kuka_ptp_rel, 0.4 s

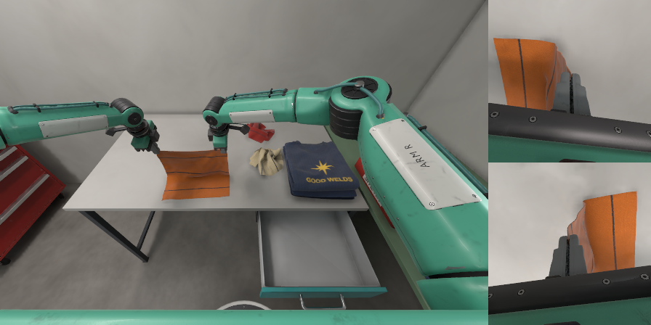R joints 99 -1 -112 68 93 -67 -22, 694 88 983, 25 0 -97, -97 -2 -25, 2. L joints 106 51 -121 90 91 -60 -51, 690 363 982, 25 -1 -97, 97 1 25, 2. Torso joints 676. Base. Head 0 45. Camera 138 3 1469, 70 0 -71, 0 -100 0

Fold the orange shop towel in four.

R: PTP_REL {A1 -3.83, A2 -1.89, A3 -1.60, A4 -5.90, A5 -3.73, A6 3.78, A7 -1.35}
R: GRIP(0.9)
L: PTP_REL {A1 -3.93, A2 -3.09, A3 -1.08, A4 -4.92, A5 -2.37, A6 6.60, A7 0.61}
L: GRIP(0.0)
